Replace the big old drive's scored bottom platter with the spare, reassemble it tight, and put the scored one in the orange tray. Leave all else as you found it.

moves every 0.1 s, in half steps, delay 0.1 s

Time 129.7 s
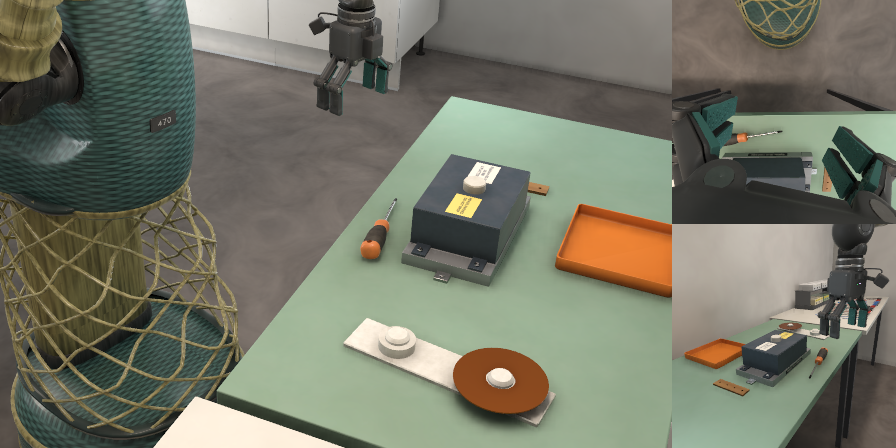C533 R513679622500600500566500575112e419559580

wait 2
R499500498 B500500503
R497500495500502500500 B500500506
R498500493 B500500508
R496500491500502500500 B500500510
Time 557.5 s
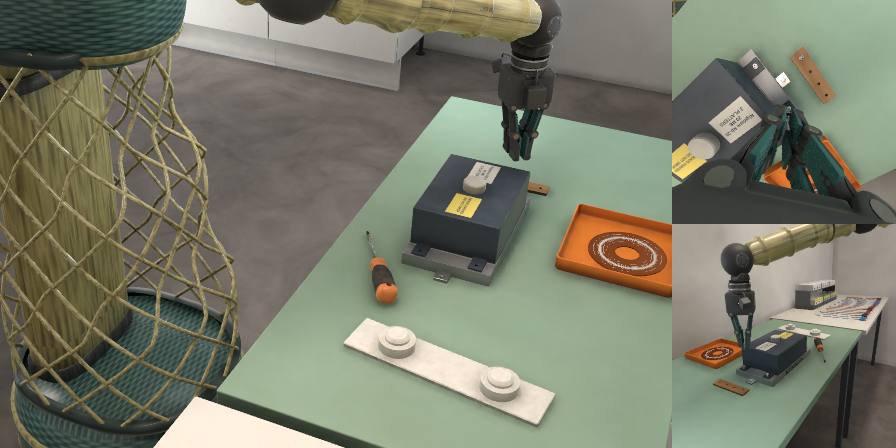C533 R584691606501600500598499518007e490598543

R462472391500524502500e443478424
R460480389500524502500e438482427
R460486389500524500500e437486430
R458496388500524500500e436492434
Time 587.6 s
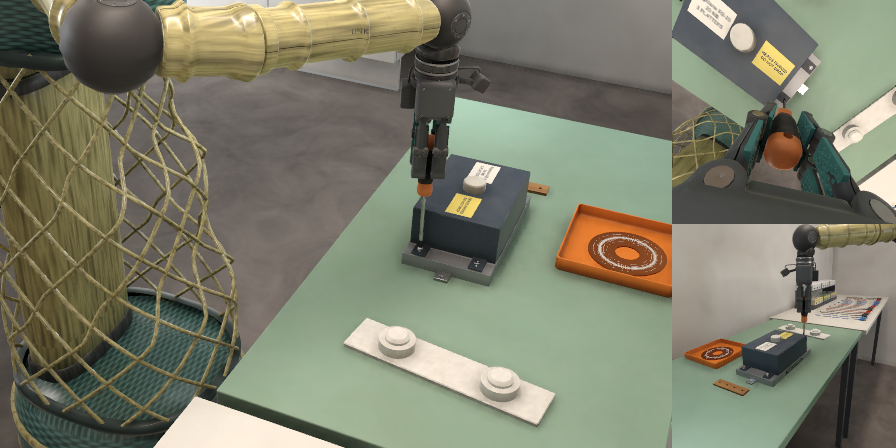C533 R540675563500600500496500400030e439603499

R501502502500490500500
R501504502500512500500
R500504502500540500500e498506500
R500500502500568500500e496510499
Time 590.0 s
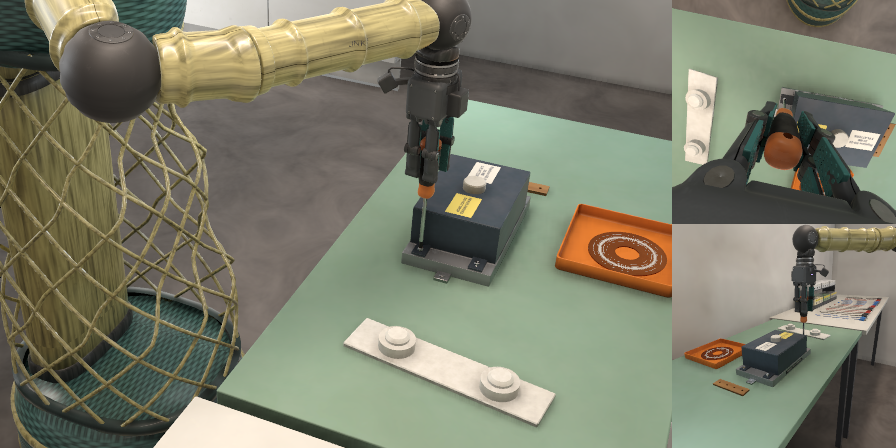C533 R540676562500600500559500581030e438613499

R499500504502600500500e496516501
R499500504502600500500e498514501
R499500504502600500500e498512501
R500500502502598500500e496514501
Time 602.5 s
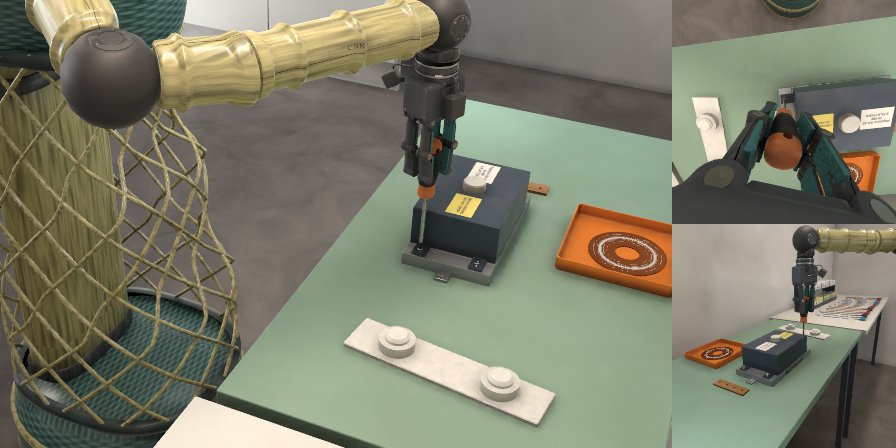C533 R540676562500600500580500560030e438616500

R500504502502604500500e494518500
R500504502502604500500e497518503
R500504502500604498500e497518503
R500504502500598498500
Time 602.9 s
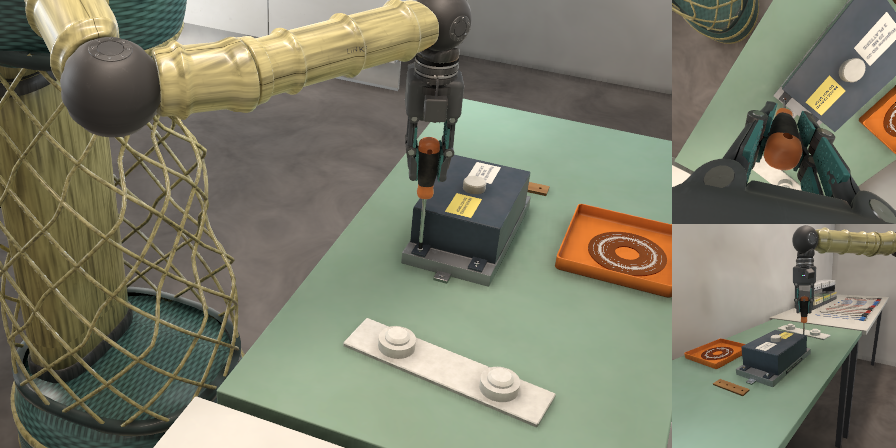C533 R540676562500600500599500487030e437619500

R501504502500564500500e498512501
R502504500502526500500
hold
R500504500500502498500
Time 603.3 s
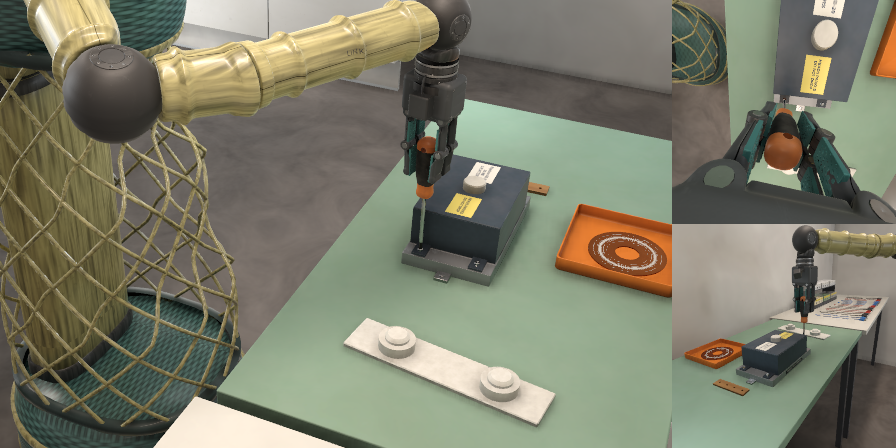C533 R540676562500600500583500444030e438621501

hold
R500502500
R500498500
R500494500500496500500
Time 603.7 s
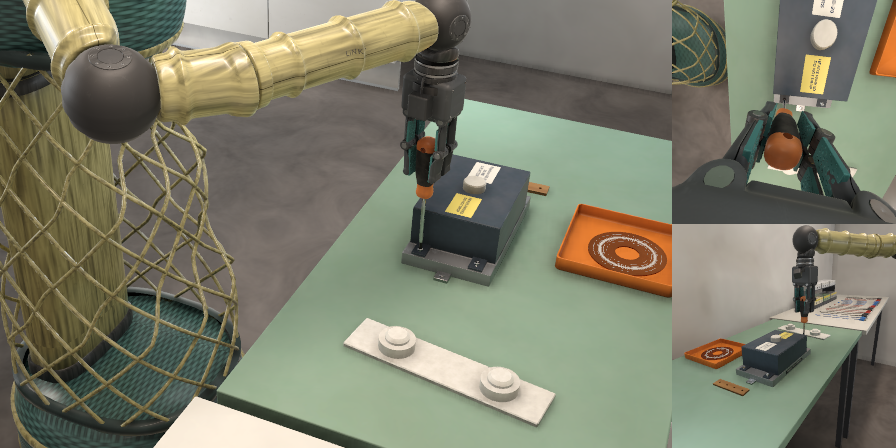C533 R540676562500600500582500443030e437621501

R500494500500466500500e500492498
R500496500500430500500e500492498
R500500500500408500500
R502500500500402500500e502488499
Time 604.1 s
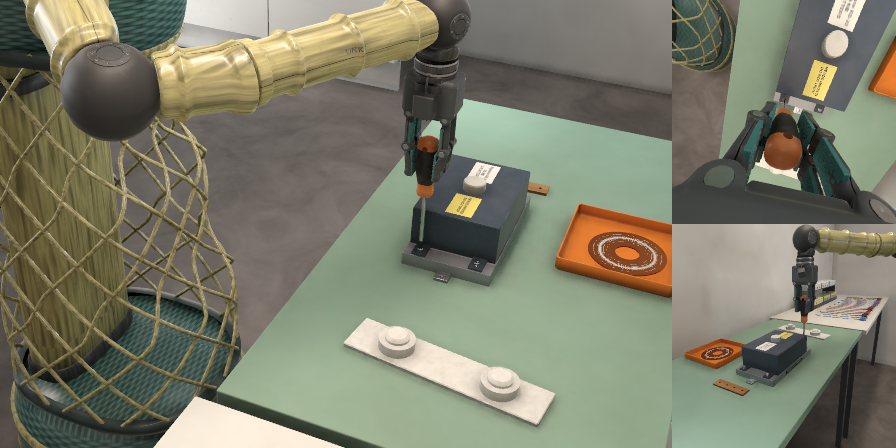C533 R540676562500600500594500467030e437619500

R502498500500400500500
R500500502500400500500e502488499
R500498500500400500500e500490498
R500498500500400500500e500490498
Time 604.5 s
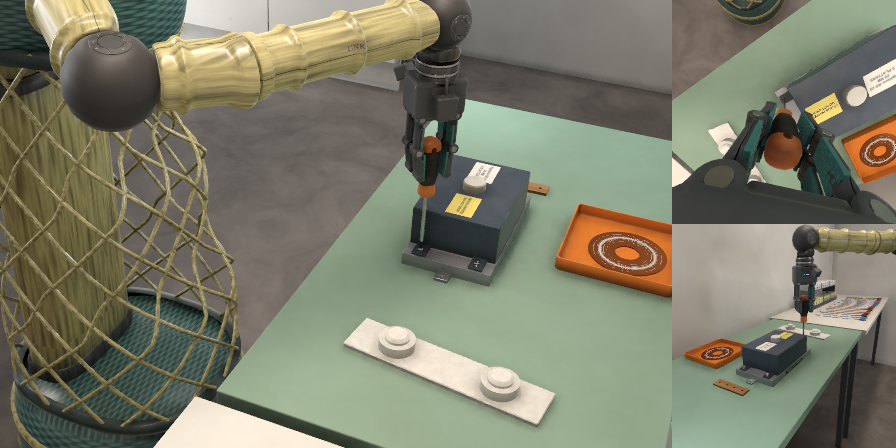C533 R540676562500600500591500540030e438616500

R502498500500400500500
R500500502500400500500e502488499
R500498502500400500500e499494498
R501498502500400498500
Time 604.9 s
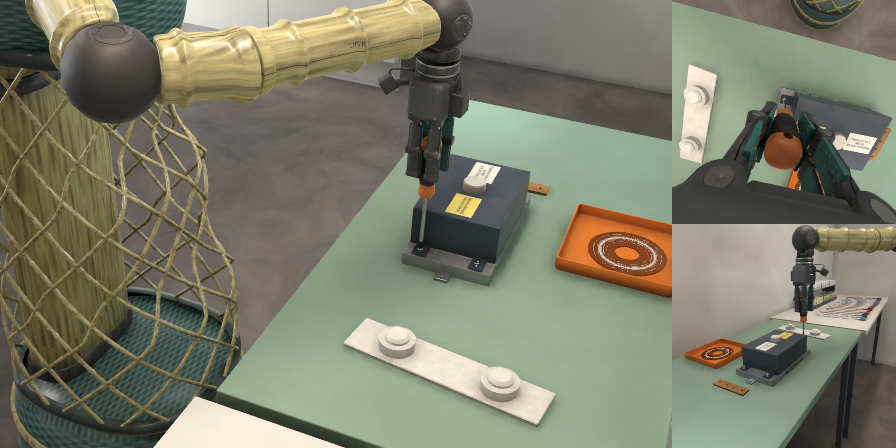C533 R541676562500600500538500592030e438613499

R501498502500400500500e502486499
R500500502498400500500e502496500
R500500502498400500500
R500498502500400500500e500488498
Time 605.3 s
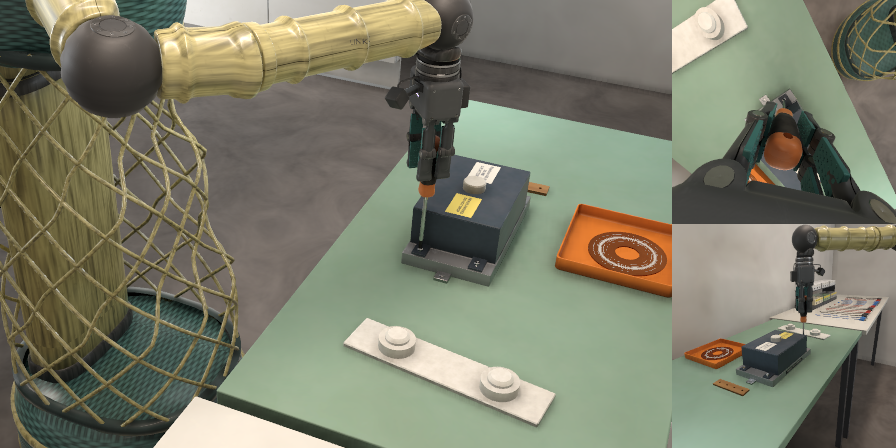C533 R541676562500600500464500593030e438611499

R501498502500400500500e504494501
R501500502500400500500
R500498502500400500500e504490501
R500498502500400500500
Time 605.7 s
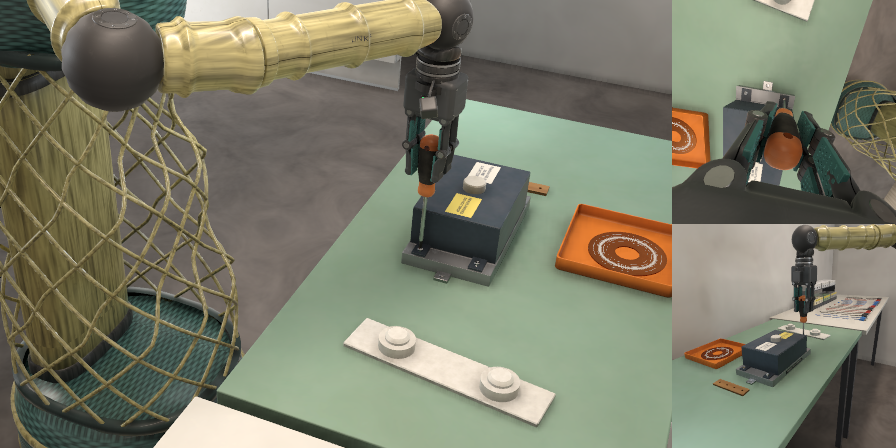C533 R541676562500600500410500543030e439608499

R500500502500400500500e499492498
R500500502500400500500e502498500
R498500501500400500500
R500498500500398500500e499488498
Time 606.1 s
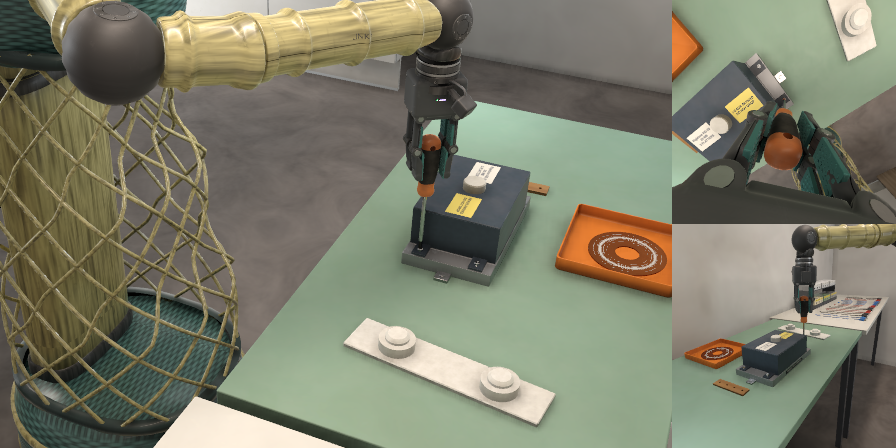C533 R541676563500600500405500469030e440607499

R500498502500402500500e497494497
R500502502500428500500
R500506500500462500500
R500506500500500500500e498504500
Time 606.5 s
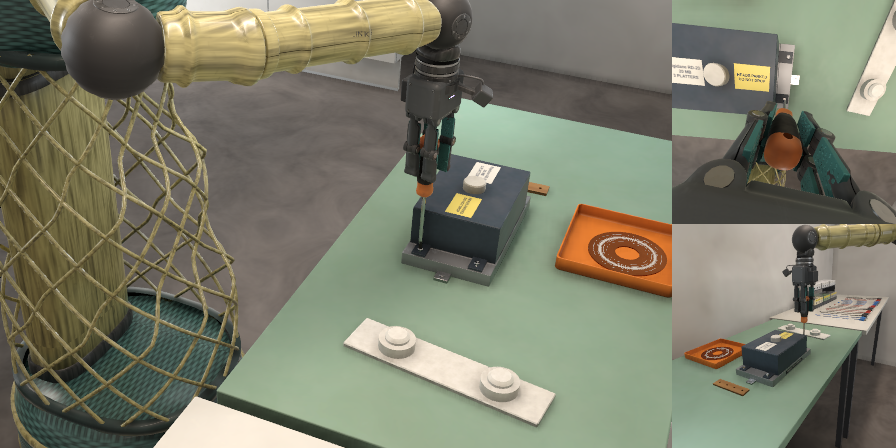C533 R541676563500600500446500416030e440605499

R500504502500534500500e496510499
R500504502500566500500
R500504500500590500500e501510502
R500504500500602500500e500516502
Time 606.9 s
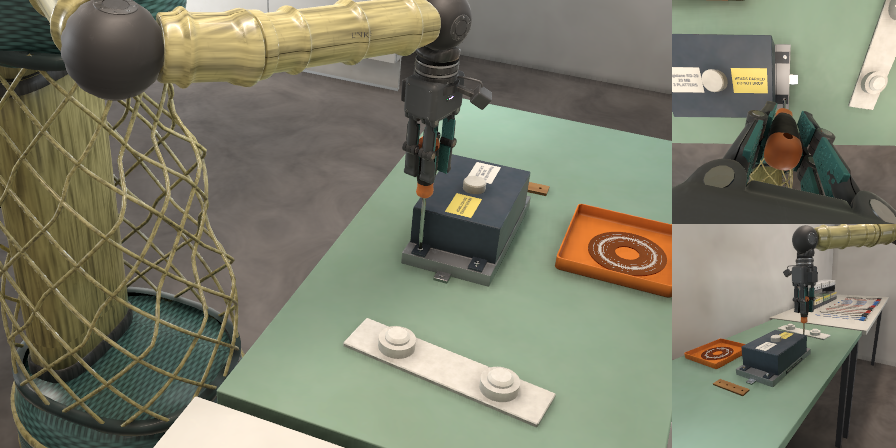C533 R541676563500600500430500429030e440605499

R500504500500604500500e500516502
R500504500502604500500
R500504500502604500500e500512502
R500504500500604502500e498518501
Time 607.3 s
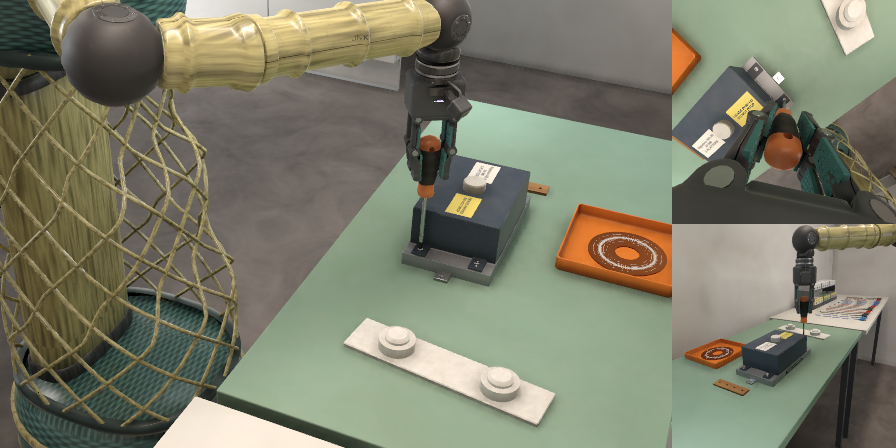C533 R541676563500600500400500497030e439608499

R500504500500604502500
R500504500502604500500e500512502
R498504500500604500500e498516501
R498504500500604500500e496518501
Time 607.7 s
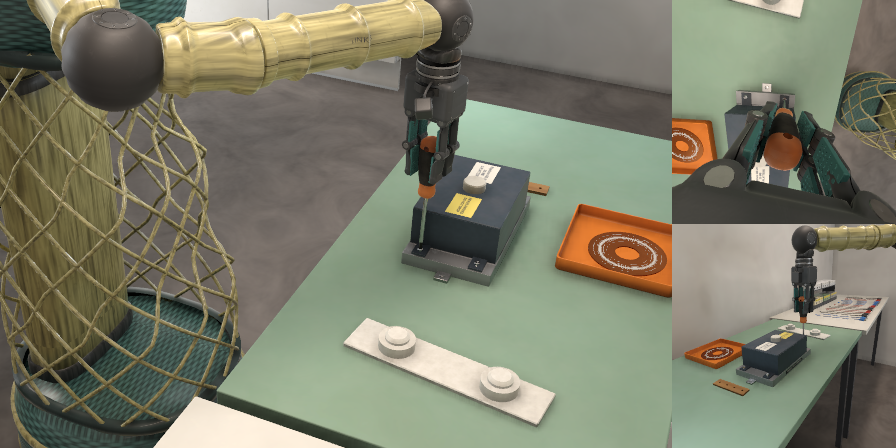C533 R541676562500600500426500567030e439610499

R500504500502604500500
R500504500502604500500e498512501
R500504502502604500500e496518501
R498504501502604500500e496516501
